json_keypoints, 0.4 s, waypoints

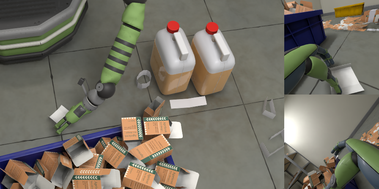R 644 -251 281, 52 85 9, 83 -53 20, 118, tips 15 -28 141, 23 110 144, 6 110 144. L 604 124 28, -21 -33 -92, -67 73 -11, 69, tips 15 1 145, 23 -83 144, 6 -84 143. Camera 1466 59 1765, -46 20 -86, 23 97 10
{"right": {"points": [581.7, -353.3, 270.3, 586.8, -215.0, 267.1, 701.2, -287.5, 294.2], "thumb": [15.1, -27.7, 140.8], "index": [23.2, 110.2, 143.8], "middle": [6.2, 110.4, 143.8]}, "left": {"points": [629.6, 163.3, 138.3, 574.3, 156.8, 23.0, 634.3, 91.4, 32.5], "thumb": [15.4, 0.8, 144.7], "index": [23.0, -83.2, 143.8], "middle": [5.9, -83.7, 143.5]}}

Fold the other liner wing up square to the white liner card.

{"right": {"points": [581.7, -353.4, 270.2, 586.8, -215.1, 267.0, 701.1, -287.6, 294.2]}, "left": {"points": [631.9, 165.0, 136.2, 575.4, 159.7, 21.3, 634.1, 92.6, 30.5], "thumb": [15.5, 1.8, 144.3], "index": [23.1, -83.5, 143.8], "middle": [5.9, -83.5, 143.4]}}
